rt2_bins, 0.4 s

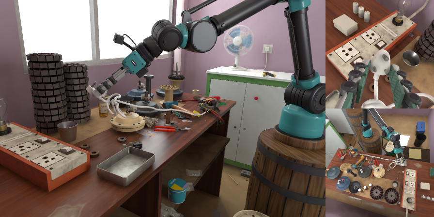R 1043 5 993, 75 -14 -65, -18 -98 1, 33. Camera 1030 716 1152, -24 -92 -30, -97 24 4

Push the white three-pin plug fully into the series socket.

0 147 146 115 128 130 125 252
